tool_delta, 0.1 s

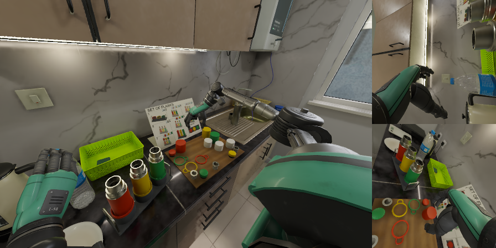R 60 335 579, 0 100 1, -100 0 -7, 56, tips 15 11 124, 24 82 125, 7 82 125, -10 40 66, -21 39 60. L -334 271 200, -88 20 43, -26 55 -79, 96, tips 15 12 123, 22 -105 124, 4 -106 125, -13 -107 121, -28 -105 102. Base. Head -39 27. Camera 572, 1 48 87, 100 -2 0

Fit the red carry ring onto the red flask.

R500501500500500500501t500499500i500501500m500500500r500500500l500500500 L500501501500500500500t500501500i500500500m500500500l500500500 B501455501
